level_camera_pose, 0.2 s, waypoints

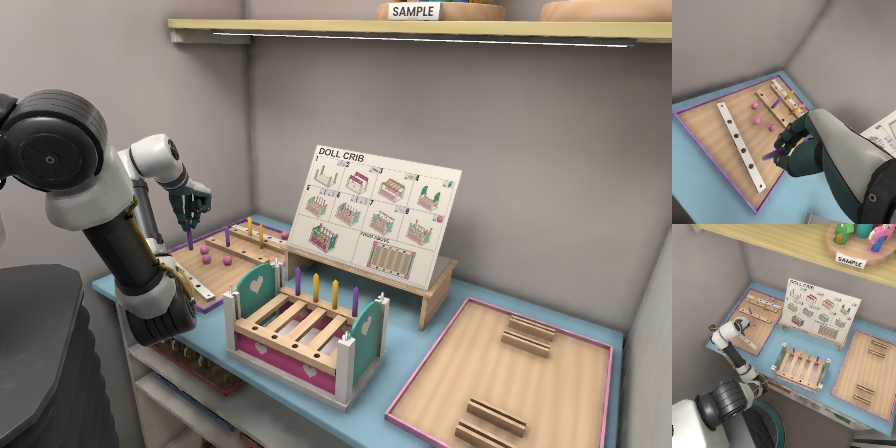R -340 410 919, -3 100 2, 24 -1 97, 3, tips 15 36 125, 24 56 126, 6 54 126, -10 41 61, -22 40 55. Base. Camera 601, 1 40 92, 100 -3 0
R415603480497600502524499597003t500500500i500500500m500500500r500500500l500500500 B500500500

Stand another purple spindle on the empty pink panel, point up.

R415602480497600502524499597000t500505499i500497500m500498499r500500501l500499501 B404555425
